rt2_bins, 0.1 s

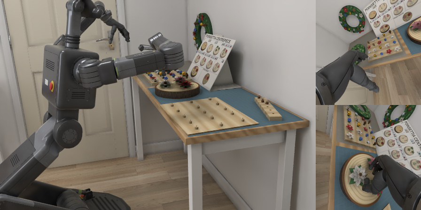R 563 12 100, 5 -8 -100, 81 59 -1, 17, tips 17 24 106, 17 70 108, 6 43 74, -10 40 66, -22 39 59. L 477 395 264, 0 0 -100, -100 0 0, 96, tips 15 12 123, 21 -106 124, 4 -106 125, -13 -107 122, -28 -104 102. Base. Camera -377 -1479 501, 48 82 -30, 85 -52 -5

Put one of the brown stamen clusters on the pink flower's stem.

0 128 128 131 128 128 128 208 128 128 128 128 128 128 128 128 128 128 128 128 128 128 128 128 128 128 128 128 128 0 128 128 128 128 128 128 128 128 128 128 128 128 128 128 128 128 128 128
